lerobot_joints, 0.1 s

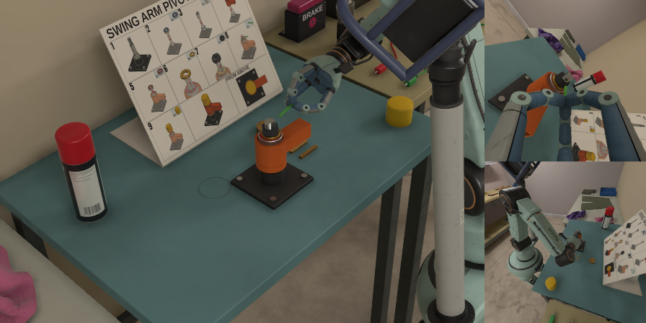R joints 19 12 116 70 94 -74, 383 112 174, 1 97 -23, 91 9 40, 0, tips 0 -8 132, 7 4 133, -6 4 133. Torso joints 247. Base. Camera -506 1112 1104, 56 -53 -63, -72 -70 -5
{"j1.pos": 18.7, "j2.pos": 11.8, "j3.pos": 115.6, "j4.pos": 69.7, "j5.pos": 94.4, "j6.pos": -73.7, "grip.pos": 0, "thumb_x.pos": 0.0, "thumb_y.pos": -8.4, "thumb_z.pos": 132.3, "index_x.pos": 7.3, "index_y.pos": 3.9, "index_z.pos": 132.6, "middle_x.pos": -6.5, "middle_y.pos": 3.6, "middle_z.pos": 132.7, "t1.pos": 246.5, "forward.pos": 0.0, "left.pos": 0.0, "turn_left.pos": 0.0}

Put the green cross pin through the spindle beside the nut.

{"j1.pos": 18.1, "j2.pos": 15.1, "j3.pos": 118.3, "j4.pos": 74.4, "j5.pos": 98.7, "j6.pos": -82.1, "grip.pos": 0, "thumb_x.pos": 0.0, "thumb_y.pos": -3.4, "thumb_z.pos": 128.4, "index_x.pos": 0.3, "index_y.pos": 0.0, "index_z.pos": 126.6, "middle_x.pos": 0.5, "middle_y.pos": -0.4, "middle_z.pos": 127.7, "t1.pos": 246.5, "forward.pos": 0.1, "left.pos": 0.1, "turn_left.pos": 0.0}
